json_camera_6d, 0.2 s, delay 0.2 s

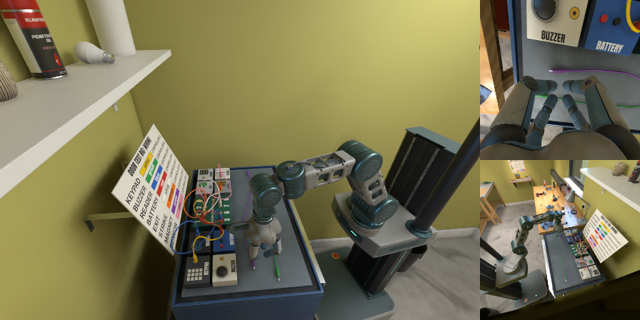R 68 294 712, 2 83 56, 52 -49 70, 21, tips 0 -20 158, 20 0 158, 0 20 158, -20 0 158. Base. Camera 1676, -1 -83 -55
{"arm": {"position": [0.068, 0.294, 0.712], "rotation": [-0.855, -0.280, 0.436, 0.518, -0.487, 0.703], "gripper": 0.021, "thumb": [0.000, -0.020, 0.158], "index": [0.020, 0.000, 0.158], "middle": [0.000, 0.020, 0.158], "ring": [-0.020, 0.000, 0.158]}, "base": [0.000, 0.000, 0.000]}

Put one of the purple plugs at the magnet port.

{"arm": {"position": [0.064, 0.300, 0.713], "rotation": [-0.856, -0.277, 0.437, 0.517, -0.480, 0.709], "gripper": 0.023, "thumb": [0.000, -0.022, 0.158], "index": [0.022, 0.000, 0.158], "middle": [0.000, 0.022, 0.158], "ring": [-0.022, 0.000, 0.158]}, "base": [0.000, 0.000, 0.000]}
